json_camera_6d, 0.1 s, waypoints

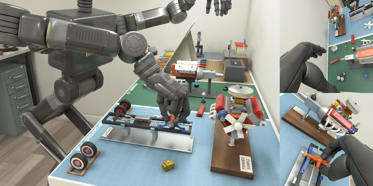R 92 70 648, 6 94 34, 91 9 -39, 13, tips 15 30 124, 24 59 125, 6 55 123, -10 42 57, -22 41 51. L 309 -343 998, 2 93 37, -12 -37 92, 96, tips 15 12 123, 21 -106 124, 4 -106 125, -13 -107 122, -28 -104 102. Base. Camera 1181, -2 -93 -38
{"right": {"position": [0.092, 0.070, 0.648], "rotation": [0.400, -0.335, 0.853, 0.915, 0.087, -0.395], "gripper": 0.013, "thumb": [0.015, 0.030, 0.124], "index": [0.024, 0.059, 0.125], "middle": [0.006, 0.055, 0.123], "ring": [-0.010, 0.042, 0.057], "little": [-0.022, 0.041, 0.051]}, "left": {"position": [0.309, -0.343, 0.998], "rotation": [-0.993, 0.065, -0.103, -0.119, -0.370, 0.921], "gripper": 0.096, "thumb": [0.015, 0.012, 0.123], "index": [0.021, -0.106, 0.124], "middle": [0.004, -0.106, 0.125], "ring": [-0.013, -0.107, 0.122], "little": [-0.028, -0.104, 0.102]}, "base": [0.000, 0.000, 0.000]}

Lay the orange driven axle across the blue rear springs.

{"right": {"position": [0.092, 0.069, 0.647], "rotation": [0.401, -0.338, 0.851, 0.915, 0.096, -0.393], "gripper": 0.024, "thumb": [0.015, 0.026, 0.124], "index": [0.024, 0.066, 0.125], "middle": [0.006, 0.070, 0.126], "ring": [-0.010, 0.041, 0.059], "little": [-0.021, 0.041, 0.052]}, "left": {"position": [0.309, -0.343, 0.997], "rotation": [-0.991, 0.071, -0.116, -0.134, -0.371, 0.919], "gripper": 0.096, "thumb": [0.015, 0.012, 0.123], "index": [0.021, -0.106, 0.124], "middle": [0.004, -0.106, 0.125], "ring": [-0.013, -0.107, 0.122], "little": [-0.028, -0.104, 0.102]}, "base": [0.000, 0.000, 0.000]}
